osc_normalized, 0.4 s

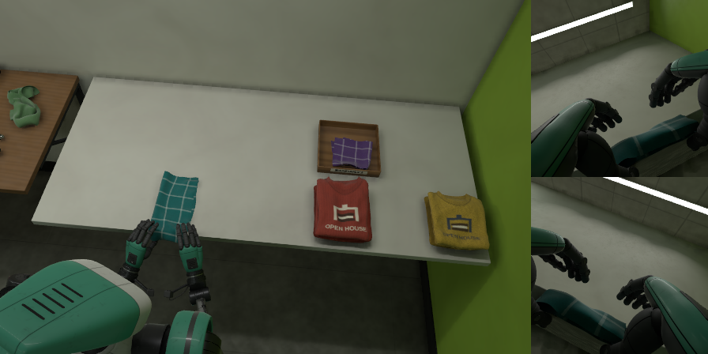R 529 -50 806, 93 36 -12, 12 3 99, 70, tips 15 4 125, 21 89 126, 4 89 125, -13 89 121, -27 92 108. L 528 43 806, 92 -38 -10, -9 4 -100, 70, tips 15 -5 124, 21 -89 125, 4 -89 125, -13 -90 122, -27 -90 109. Base. Camera -207 -373 2262, 57 3 -82, 9 -100 2

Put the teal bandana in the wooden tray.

[-0.067, -0.003, 0.069, 0.000, 0.000, 0.000, -0.47, 0.000, 0.000, 0.000, 0.000, 0.000, 0.000, 0.000, 0.000, 0.000, 0.000, 0.000, 0.000, 0.000, 0.000, 0.000, -0.065, 0.001, 0.065, 0.000, 0.000, 0.000, -0.46, 0.000, 0.000, 0.000, 0.000, 0.000, 0.000, 0.000, 0.000, 0.000, 0.000, 0.000, 0.000, 0.000, 0.000, 0.000, 0.000, 0.000, 0.000]
